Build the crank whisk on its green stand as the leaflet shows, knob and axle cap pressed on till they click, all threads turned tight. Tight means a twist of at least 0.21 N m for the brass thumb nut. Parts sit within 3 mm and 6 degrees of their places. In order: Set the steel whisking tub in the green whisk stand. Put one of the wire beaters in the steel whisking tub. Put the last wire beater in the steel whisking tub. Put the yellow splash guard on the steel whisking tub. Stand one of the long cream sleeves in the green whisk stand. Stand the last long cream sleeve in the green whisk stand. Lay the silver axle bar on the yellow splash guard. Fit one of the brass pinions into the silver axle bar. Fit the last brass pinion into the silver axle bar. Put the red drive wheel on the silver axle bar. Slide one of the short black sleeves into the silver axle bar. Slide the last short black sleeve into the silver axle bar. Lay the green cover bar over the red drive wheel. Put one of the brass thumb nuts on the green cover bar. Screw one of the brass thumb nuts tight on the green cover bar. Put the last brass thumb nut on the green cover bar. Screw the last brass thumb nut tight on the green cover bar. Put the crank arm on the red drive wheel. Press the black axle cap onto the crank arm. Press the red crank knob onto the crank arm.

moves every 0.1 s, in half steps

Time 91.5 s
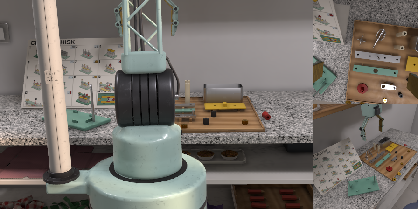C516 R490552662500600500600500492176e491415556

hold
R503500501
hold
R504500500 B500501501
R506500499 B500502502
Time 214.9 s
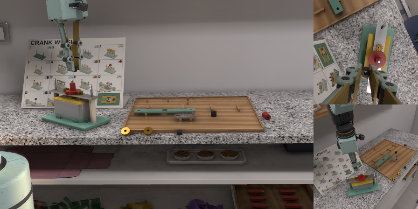C516 R420573648503600500438502421018e389415560

R406512529500502504500
R418520525
R440524519
R463520511501500506500
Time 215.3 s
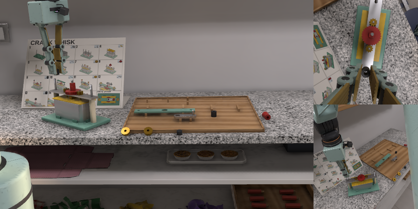C516 R404577652503600499438501422018e384416564

R483512507
hold
hold
hold
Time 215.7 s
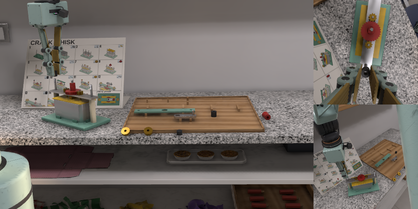C516 R403578652500600500438500422018e384416565

R500506500
R500514500
R500516500
R500512500
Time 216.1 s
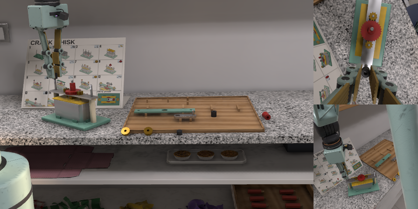C516 R403581653500600500437500422018e385417567

R500506500
hold
hold
R500514500
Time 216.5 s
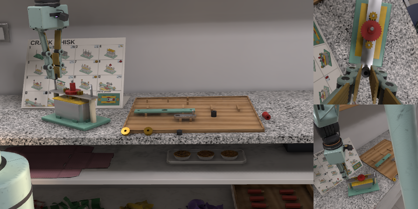C516 R403581653500600500437500422018e385417567

R500528500
R500538500
R500534500
R500528500
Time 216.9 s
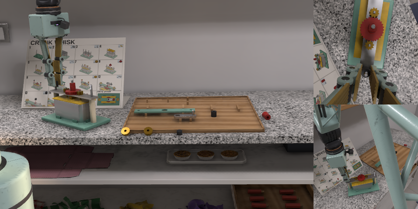C516 R403589653500600500437500422018e386419572

R500522500
R500512500
R500504500
hold
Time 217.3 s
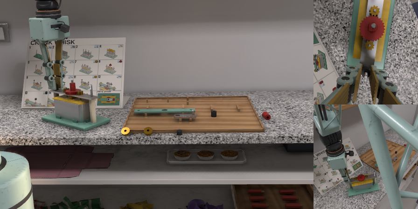C516 R403591653500600500437500422018e386420574

hold
hold
R500500500500500500521
hold
hold
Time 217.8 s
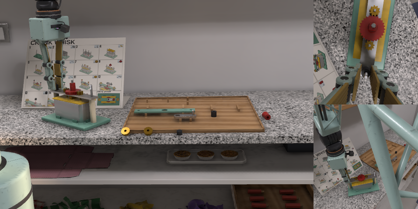C516 R403591653500600500437500422028e386420574

hold
hold
hold
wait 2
R500482500
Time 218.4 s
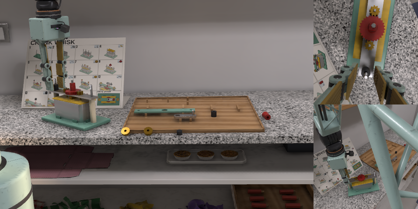C516 R403591653500600500437500422040e386420574

R502460499
R511440496
R528434496
R556436494
